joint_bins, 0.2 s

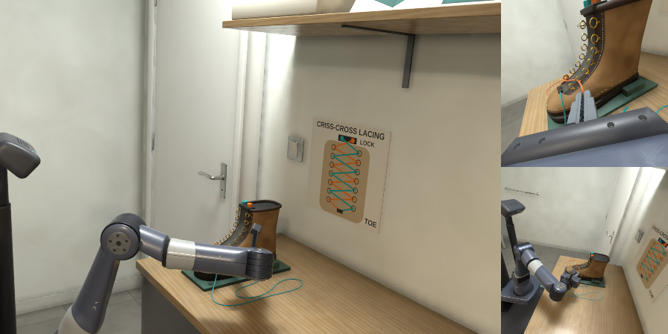R joints 36 29 64 71 106 -101, 521 -87 94, 31 90 -29, 95 -31 5, 3. Torso joints 172. Base. Camera -205 -1167 642, 56 80 -21, 83 -56 6

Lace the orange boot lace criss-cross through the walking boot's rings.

138 110 137 122 112 176 0 128 128 128 128
